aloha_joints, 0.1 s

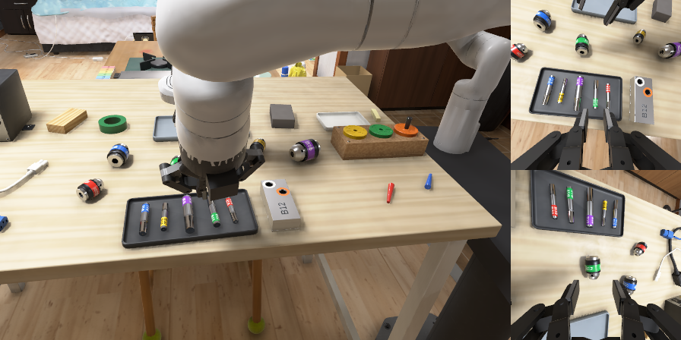R joints 16 59 -26 33 19 65 75, 787 1 111, 36 25 -90, 90 19 40, 48. L joints -3 57 -2 37 -29 84 77, 740 195 106, 5 -50 -86, -96 -26 10, 22. Camera 707 609 413, -5 -83 -56, -100 3 5
[-0.044, 0.993, -0.037, 0.652, -0.502, 1.469, 1.344, 0.26, 0.278, 1.034, -0.450, 0.572, 0.336, 1.135, 1.307, 0.57]

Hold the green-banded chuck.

[-0.029, 0.994, -0.045, 0.745, -0.500, 1.365, 1.389, 0.26, 0.275, 1.083, -0.458, 0.561, 0.335, 1.102, 1.351, 0.57]
